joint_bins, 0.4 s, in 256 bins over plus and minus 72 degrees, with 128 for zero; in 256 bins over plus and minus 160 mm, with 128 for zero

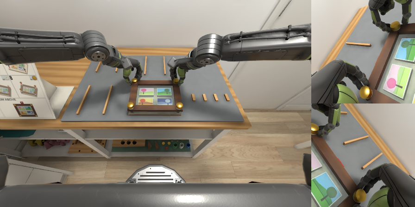R joints 115 38 -118 111 72 -50 61, 502 -99 71, -1 -1 -100, 93 37 -1, 29, tips 15 25 124, 24 69 126, 7 69 125, -10 41 62, -21 39 57. L joints 113 41 -115 108 82 -44 36, 502 98 73, -1 1 -100, -80 60 1, 30, tips 15 -25 124, 24 -70 125, 6 -69 125, -10 -41 65, -21 -39 59. Torso joints 311. Base. Head 0 54. Camera 95 0 450, 59 0 -81, 0 -100 0

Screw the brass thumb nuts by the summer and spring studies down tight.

115 135 141 112 176 138 31 78 128 128 128 128 128 128 128 129 128 128 128 129 128 128 128 121 119 138 134 100 89 198 79 128 128 128 128 128 128 128 128 128 128 129 129 128 128 128 129 128 128 128 128 128
